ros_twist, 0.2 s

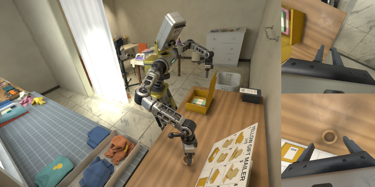R 358 -580 72, 0 0 -100, -39 92 0, 96. L 361 293 137, 1 -17 -98, -4 98 -18, 26. Base. Camera 437 -1049 773, -47 71 -52, 87 47 -15

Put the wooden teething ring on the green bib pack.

right_twist: {linear: {x: 0.007, y: 0.014, z: -0.101}, angular: {x: 0.00, y: 0.00, z: 0.00}}
right_gripper: {position: 0.096}
left_twist: {linear: {x: 0.000, y: 0.000, z: 0.000}, angular: {x: 0.00, y: 0.00, z: 0.00}}
left_gripper: {position: 0.026}
cmd_vel: {linear: {x: 0.000, y: 0.000}, angular: {z: 0.00}}
